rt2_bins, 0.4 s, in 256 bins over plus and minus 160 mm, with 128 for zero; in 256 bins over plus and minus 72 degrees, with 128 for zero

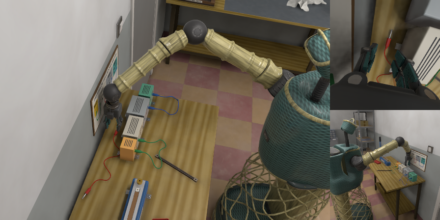R 914 -239 97, -1 -1 -100, -93 36 0, 48. Camera 930 1011 1518, -15 -68 -72, -99 13 8

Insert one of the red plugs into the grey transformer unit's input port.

0 128 128 125 128 128 128 145
